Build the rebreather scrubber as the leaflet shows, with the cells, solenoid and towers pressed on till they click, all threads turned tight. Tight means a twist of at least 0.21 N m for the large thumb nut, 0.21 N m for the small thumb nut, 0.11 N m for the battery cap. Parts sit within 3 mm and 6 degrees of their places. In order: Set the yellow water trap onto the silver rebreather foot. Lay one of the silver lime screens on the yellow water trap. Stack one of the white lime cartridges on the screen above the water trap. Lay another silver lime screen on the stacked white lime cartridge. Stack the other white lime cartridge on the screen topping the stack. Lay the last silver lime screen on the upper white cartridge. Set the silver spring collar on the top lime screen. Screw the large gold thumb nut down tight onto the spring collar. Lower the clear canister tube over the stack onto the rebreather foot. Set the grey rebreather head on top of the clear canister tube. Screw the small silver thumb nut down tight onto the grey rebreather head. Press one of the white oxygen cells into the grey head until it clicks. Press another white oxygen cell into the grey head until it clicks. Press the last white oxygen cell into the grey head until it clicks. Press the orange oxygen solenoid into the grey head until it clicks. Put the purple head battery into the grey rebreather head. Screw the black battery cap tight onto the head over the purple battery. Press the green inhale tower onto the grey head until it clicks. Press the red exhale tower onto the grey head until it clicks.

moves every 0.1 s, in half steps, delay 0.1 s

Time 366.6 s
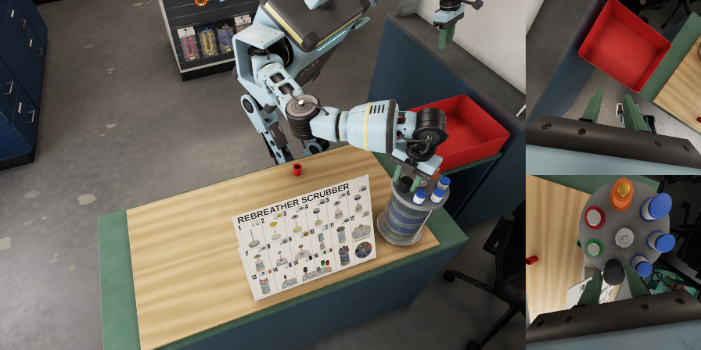C552 R591700394501600499580498440040e522662425 L661682538515597479423499437036e657649623

R500500500500390500500
R500502500500390500500
R500500500499392501500e500494500
R500498500499390501500
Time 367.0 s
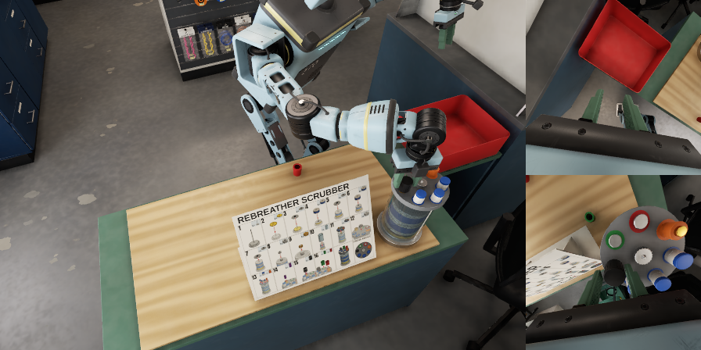C552 R591700394501600499596499528040e522661425 L661682538515597479423499437036e657649623

R500498500500390500500
R500500500500396500500
R500502500500436500500
R500502500500478500500
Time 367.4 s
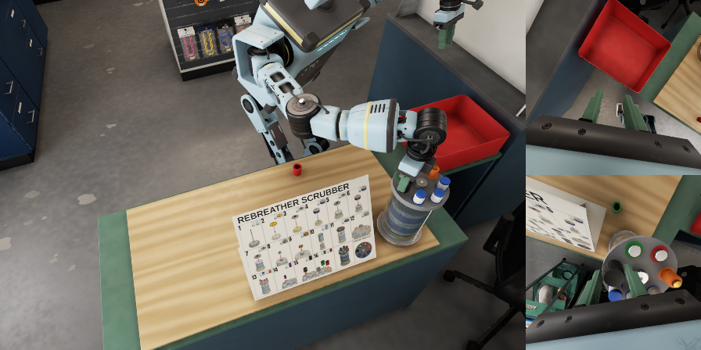C552 R591700394501600499556500583040e522661425 L661682538515597479423499437036e657649623

hold
hold
R501498499500546500488e501494501
R503496497500592500500
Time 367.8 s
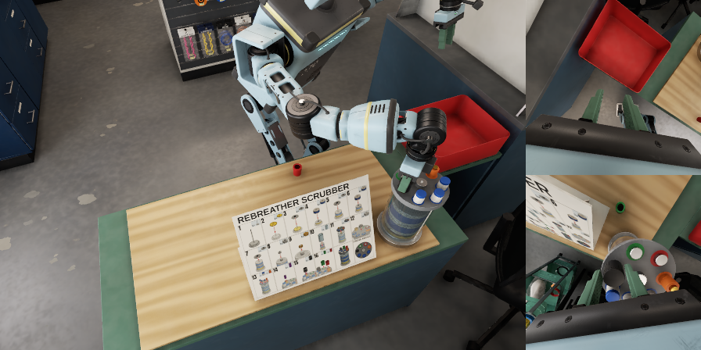C552 R591700394501600499558500581040e522661425 L661682538515597479423499437036e657649623

R503496500500608500500
R501496499499610499500e497496500
R500496497499612499500
R500496497501610499494
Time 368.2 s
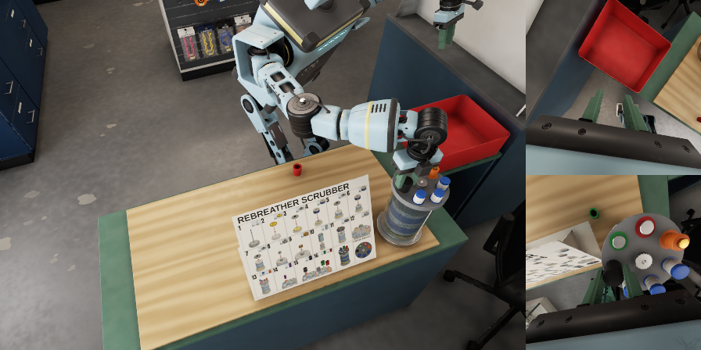C552 R592700394501600499599500515032e522660426 L661682538515597479423499437036e657649623

R500496497501610499500
R500496497500610497500
R500496497499610499500e497494500
R500496497499612499500
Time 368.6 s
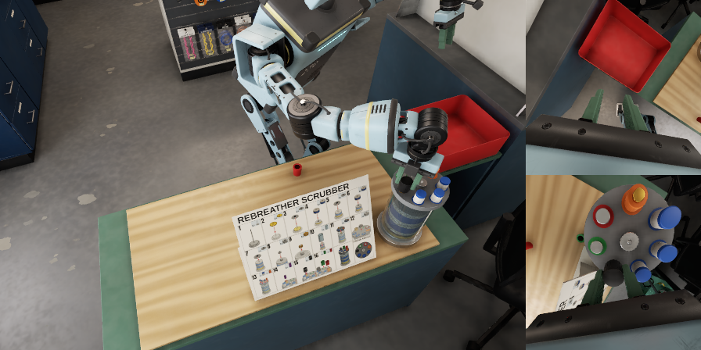C552 R592700394500600499578499437032e523661426 L661682538515597479423499437036e657649623

R500496497500610497500
R499496499500610497500
R499496499499610499500
R499496499500610500500e499496501
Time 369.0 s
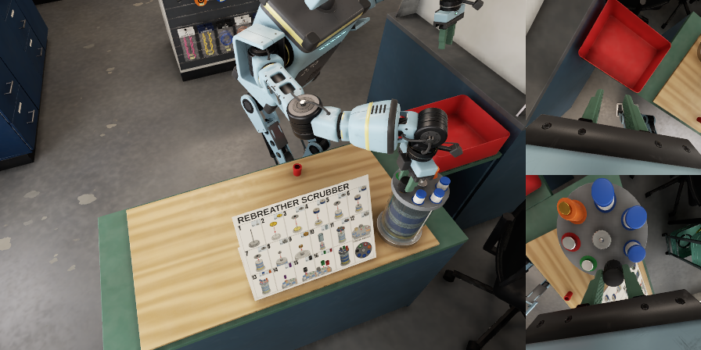C552 R592700394501600499495499400032e523662426 L661682538515597479423499437036e657649623

R499496499500610500500
R499496499500610500500
R500496500499608499500
R500496500500610497500e496498498
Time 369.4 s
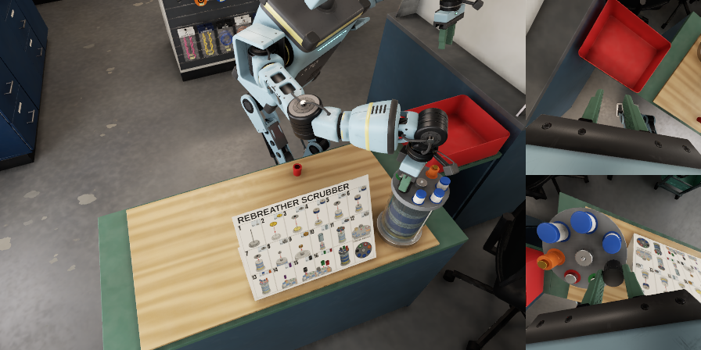C552 R592700393501600499423500436032e523662426 L661682537515597479423499437036e657649623

R500496500501610499500
R500496500501608499500
R500496500500608497500
R500496500500610497500
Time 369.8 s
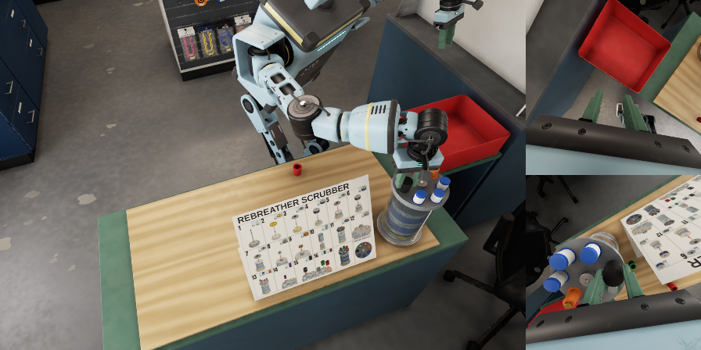C552 R592701393500600499400500503032e523662426 L661682538515597479423499437036e657649623

R501496501500610497500e499498499
R501496501500610497500
R503496500500608497500
R503496500500610497500
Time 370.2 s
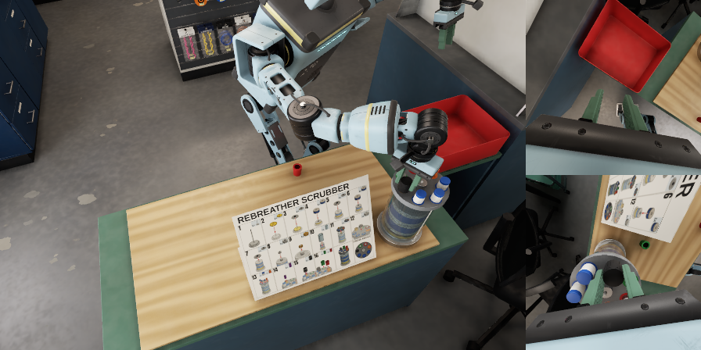C552 R591701393500600499434501576032e523663426 L661682537515597479423499437036e657649623

R503496500500610497500e497498500
R503496500499602499500
R501496499499562499500
R501496499499522499500
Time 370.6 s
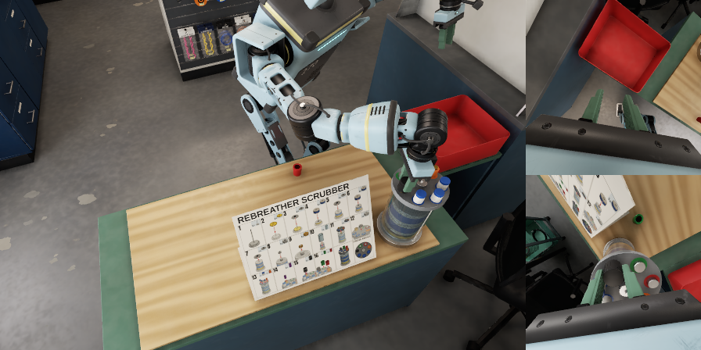C552 R591701394500600499505501600032e524663426 L660682538515597479423499437036e657649623

R501496499499504499500
hold
R501496499499492499510
R501496499499452499508
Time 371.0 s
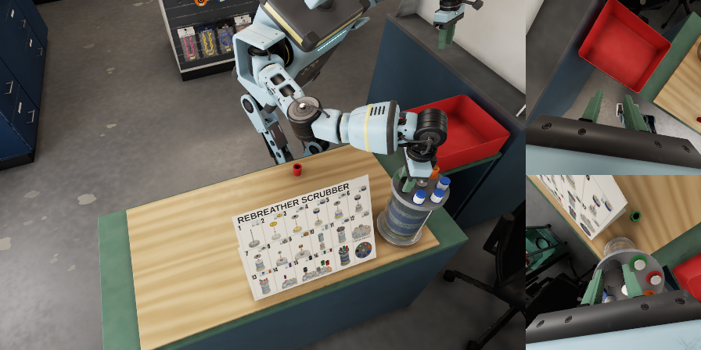C552 R591701394500600499509500600032e523664426 L661682538515597479423499437036e657649623

R501498499499412499500
R500502500499394501500
R500502500499390501500e501492499
R500502500500390500500
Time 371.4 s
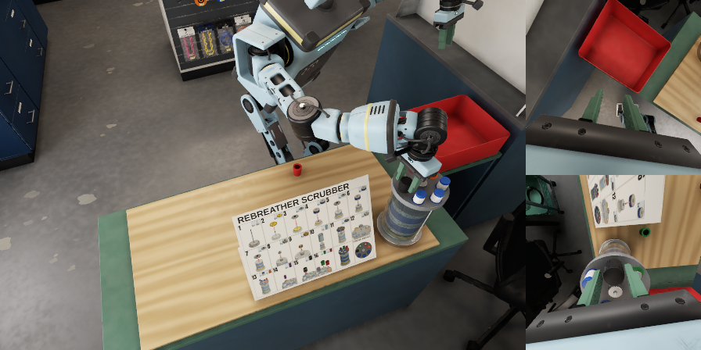C552 R592700393501600499438502579040e523663426 L661682538515597479423499437036e657649623

R500500500500390500500
R500500500499390501500
R500500500499392501500e500496500
R500500500500392500500
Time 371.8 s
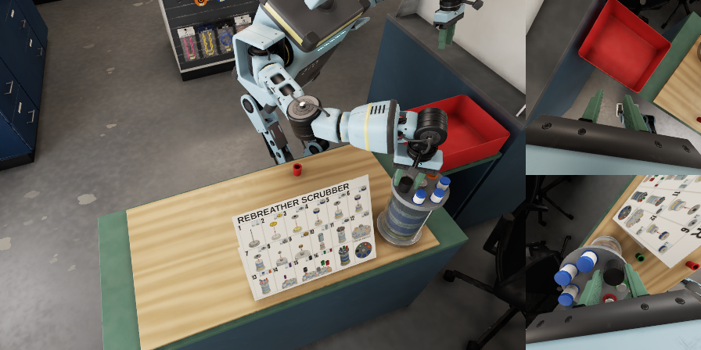C552 R592700393501600499400501508040e523663426 L661682538515597479423499437036e657649623

R500498500500390500500
R500500500499392501500e500494500
R500500500499390501500
R500500500500390500500
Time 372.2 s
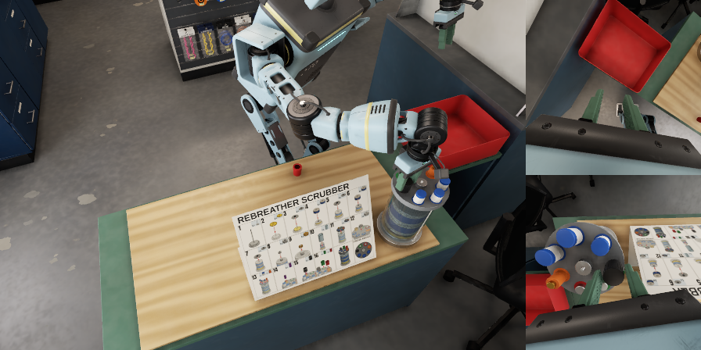C552 R592700393501600499427500432040e523662426 L661682538515597479423499437036e657649623

R500500500500392500500
R500500500499392501500e500494500
R500500500499390501500
R500500500499390501500
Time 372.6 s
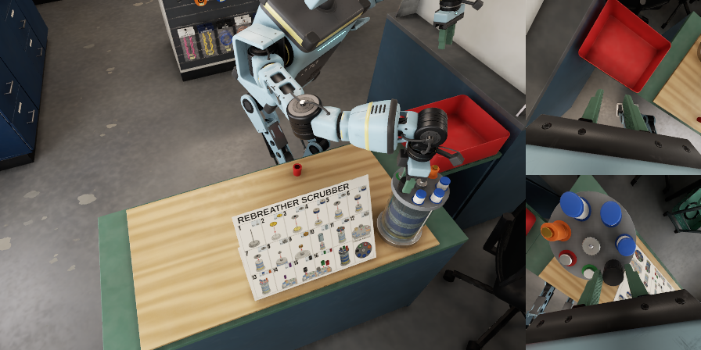C552 R592700393501600499501499400040e523661426 L661682538515597479423499437036e657649623

R500500500500392500500
R500500500500392500500e497494500
R499500499499392501500
R500498500499390501500
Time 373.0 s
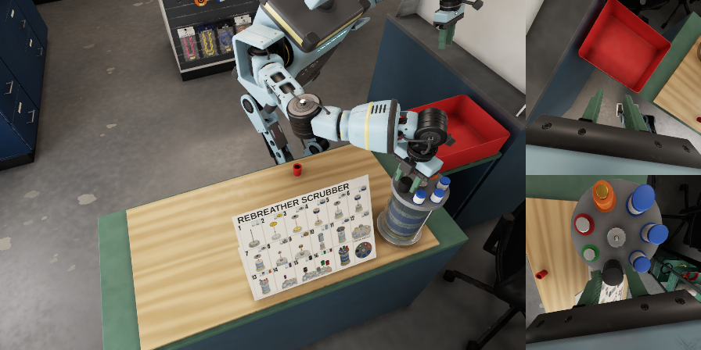C552 R592700393501600499574499432040e523661426 L661682538515597479423499437036e657649623

R500500500499390501500
R500500500500392500500e497494500
R499500501500390500500
R500500500500390500500
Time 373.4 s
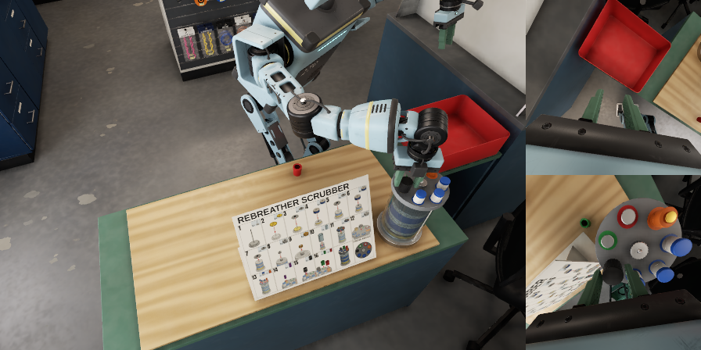C552 R592700393501600499600499498040e523660426 L661682538515597479423499437036e657649623

R500500500500390500500
R500500500499392501500
R500500500497398500500e496494498
R500500500500436500500
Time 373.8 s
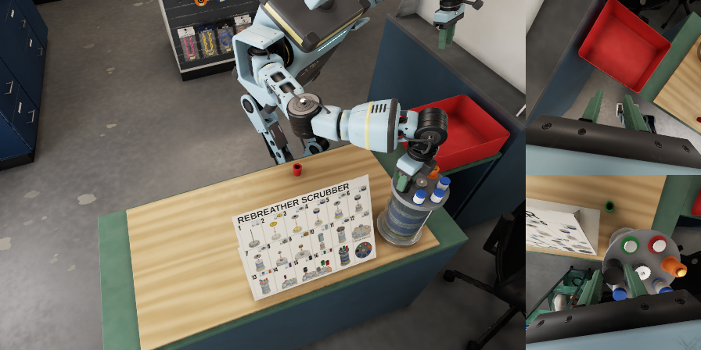C552 R592700394501600499563501578040e523660426 L661682538515597479423499437036e657649623

hold
R500500500500498500500
hold
R500500500500508500488
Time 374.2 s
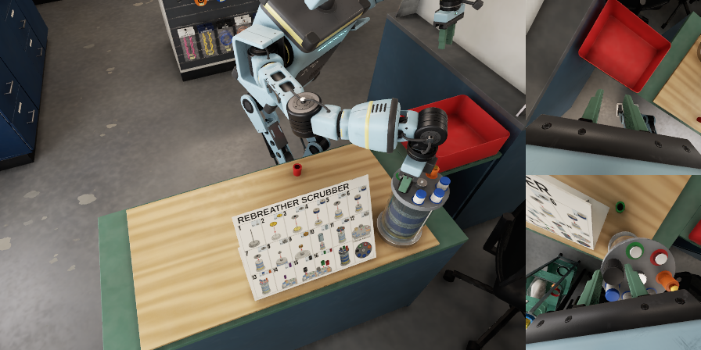C552 R592700393501600499555500584040e522660426 L661682538515597479423499437036e657649623

R501500499500546500500
R501502499500586500500
R503502497501606499500
R503502497501610499500e499498501
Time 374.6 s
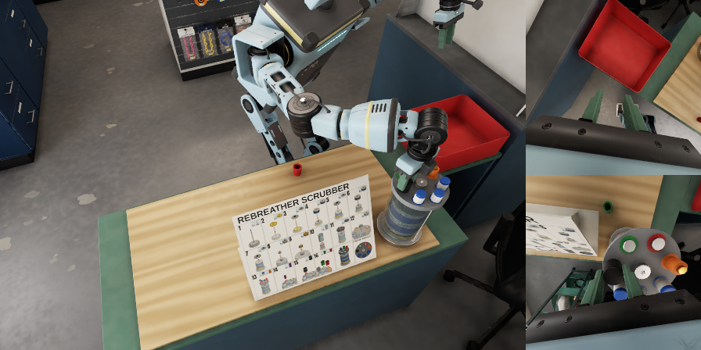C552 R592700394501600499590500544033e523661426 L660682538515597479423499437036e657649623

R501502499499612499494
R501502499499612499500
R503502497501610499500
R503502497501610499500
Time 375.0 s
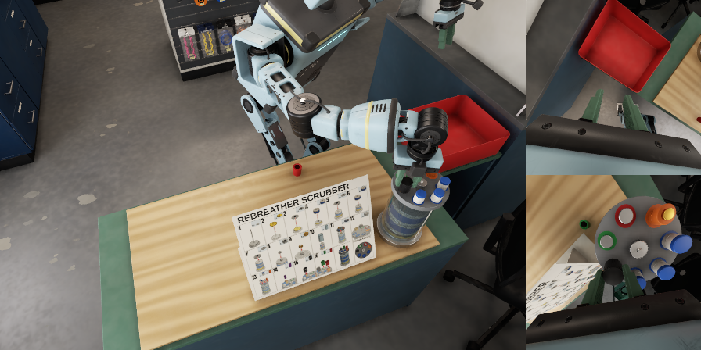C552 R592700394500600499593499463032e523661426 L660682538515597479423499437036e657649623

R503502497499610499500e500498500
R503502497499610499500
R503502497500610497500
R503502497500610497500
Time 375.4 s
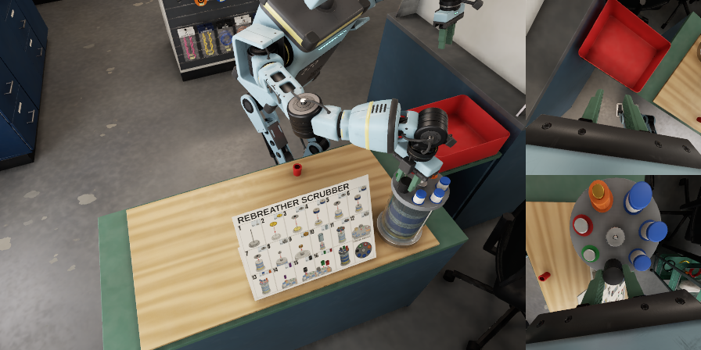C552 R592700394500600499545499411032e523661426 L660682538515597479423499437036e657649623

R503502497499610499500e497498500
R503502497499610499500
R503502497500610497500
R503502497500610497500
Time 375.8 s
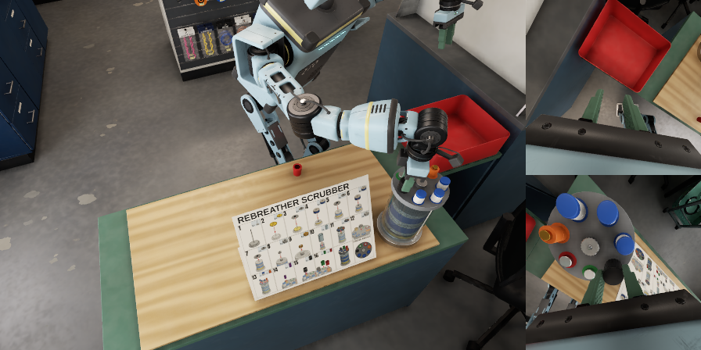C552 R592700394501600499456500410032e523662426 L660682538515597479423499437036e657649623

R503502497499610499500
R503502497501610499500e499500501
R503502497500610497500
R503502497500610497500
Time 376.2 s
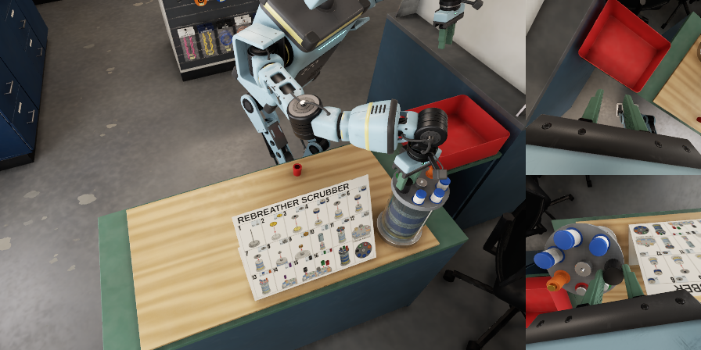C552 R592700394500600499404500472032e523662426 L660682538515597479423499437036e657649623

R503502497500610497500
R503502497500610497500e501502499
R503502497500610497500
R503502497500610497500
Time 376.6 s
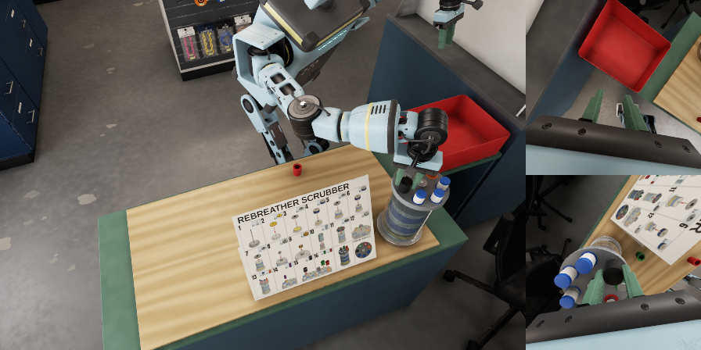C552 R592700394500600499415501552032e524663426 L660682538515597479423499437036e657649623

R503502497500610497500e499498499
R503502497500610497500
R503502497499610499500
R503502497499602499500
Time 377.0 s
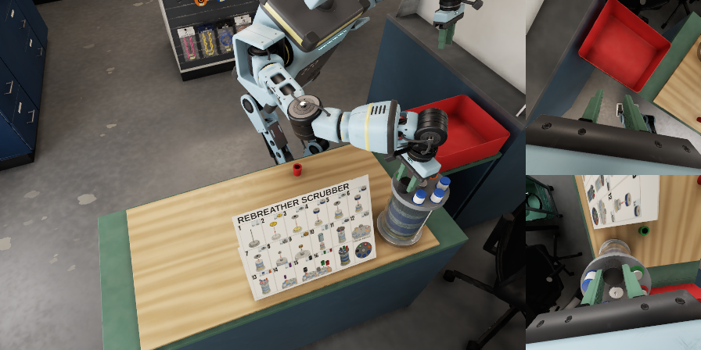C552 R592701394501600500470501596032e524663426 L660682538515597479423499437036e657649623

R503502497499564499500
R503502497499522499500
R503502497499504499500
hold
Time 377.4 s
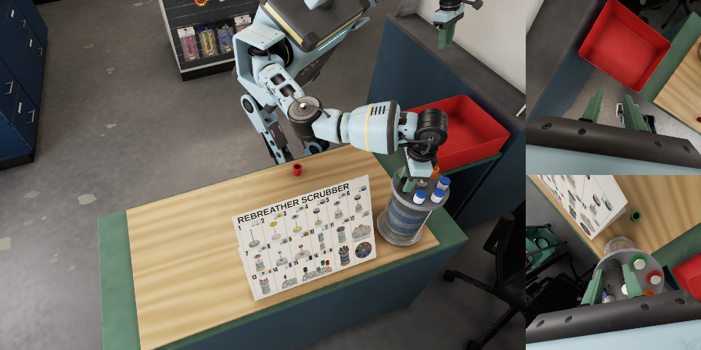C552 R592701394501600499509501600032e524664426 L660682538515597479423499437036e657649623

R501500499500500500500
hold
hold
hold
R500500500500500500500
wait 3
R501500499500492500510
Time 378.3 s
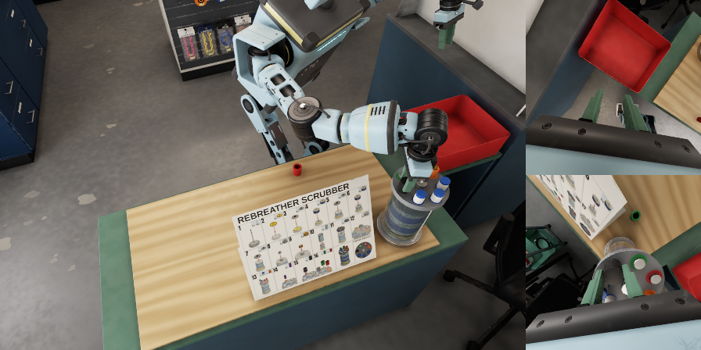C552 R592701394500600499510500600032e524664426 L661682538515597479423499437036e657649623

R501500499499452499508
R501502499499410499500e490484498
R501502499499388501500
R500498500499384501500
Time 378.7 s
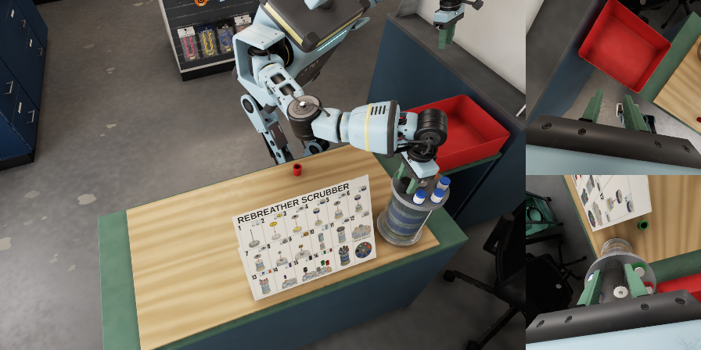C552 R592701393501600499454502589040e523662426 L660682538515597479423499437036e657649623

R500500500500384500500
R499500499500382500500e499496499
R500500500500382500500
R500500500499382501500
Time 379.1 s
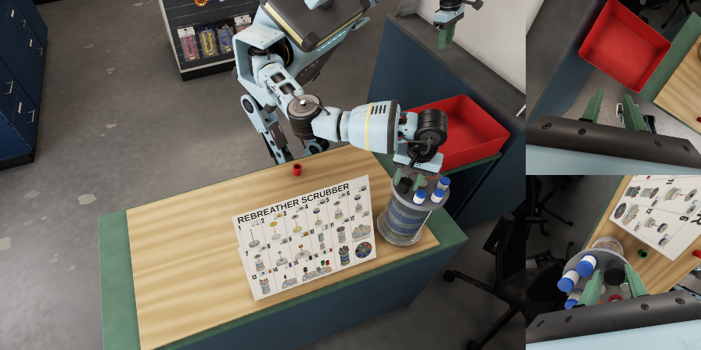C552 R592701393501600499402502521040e523662426 L661682538515597479423499437036e657649623

R500500500499382501500e500496500
R500500500499382501500
R500500500500384500500
R500500500500382500500e497496500
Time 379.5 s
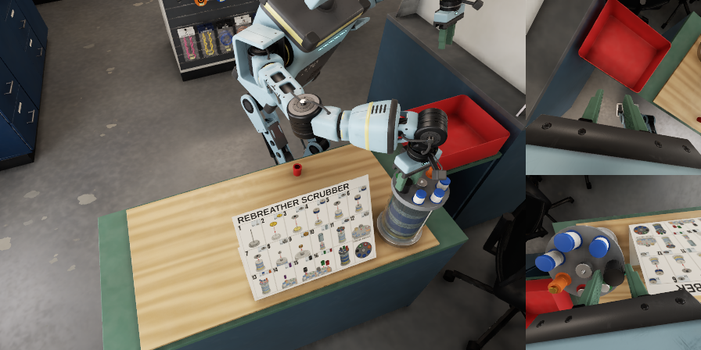C552 R592701393501600499422500437040e523661426 L661682538515597479423499437036e657649623

R500500500499382501500
R500498500499382501500
R500500500499382501500
R500502500499382501500e500494500
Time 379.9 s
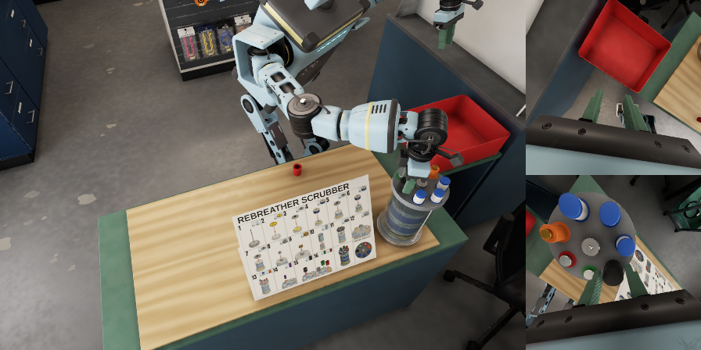C552 R592700393501600499489499401040e523661426 L661682538515597479423499437036e657649623

R500502500499382501500
R500498500500384500500
R500500500500382500500
R500500500499382501500e500496500
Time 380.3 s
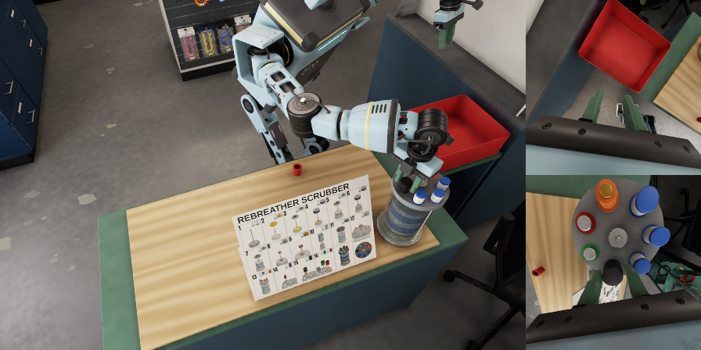C552 R592701393501600499578498437040e523661426 L661682538515597479423499437036e657649623

R500502500499382501500
R500500500500382500500
R500500500500384500500
R500500500499384501500e496494501
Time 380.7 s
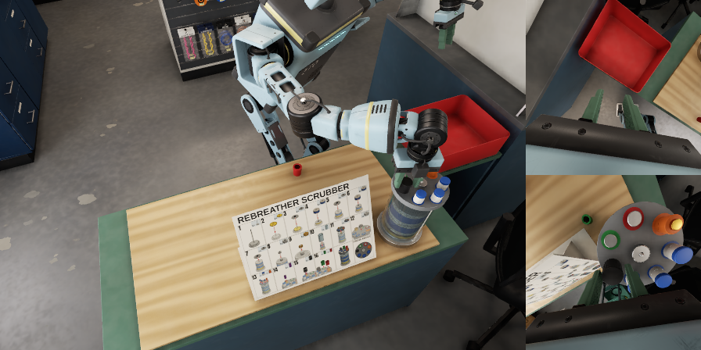C552 R592701393501600499598499521040e523661426 L661682538515597479423499437036e657649623

R500500500499382501500
R500498500500388500500
R500500500500426500500
hold
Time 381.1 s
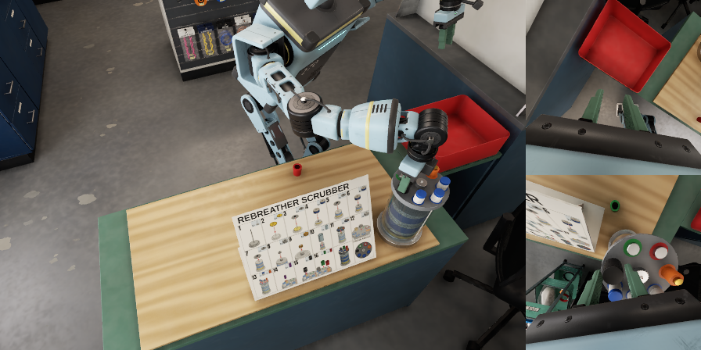C552 R592701393501600499557500582040e523660426 L661682538515597479423499437036e657649623

R500500500500496500500
R500500500
R500500500500506500488
R500500500500542500500
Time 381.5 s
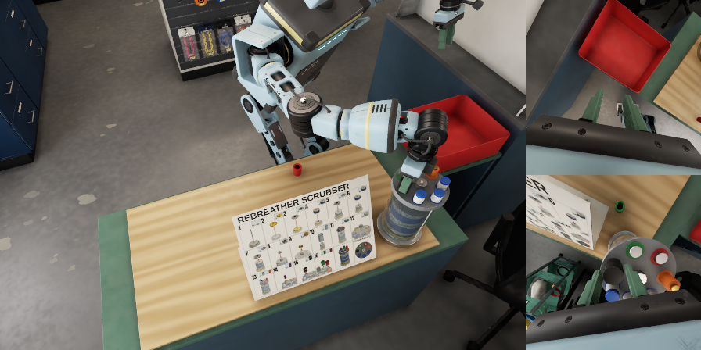C552 R592701393501600499556500583040e523660426 L661682538515597479423499437036e657649623

R499500499500584500500e497496500
R499500499501604499500
R500500500501608499494
R500500500500608500500
